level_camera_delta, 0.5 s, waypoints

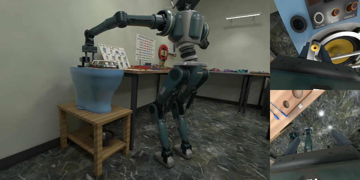R 485 -177 1612, 0 100 -1, 86 0 51, 110. L -364 -7 1113, 0 100 1, 92 0 40, 36. Base. Camera 846, 1 18 98, 100 -5 0

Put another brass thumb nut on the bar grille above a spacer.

R500500500500500500500 L521452511500494500507 B500500500
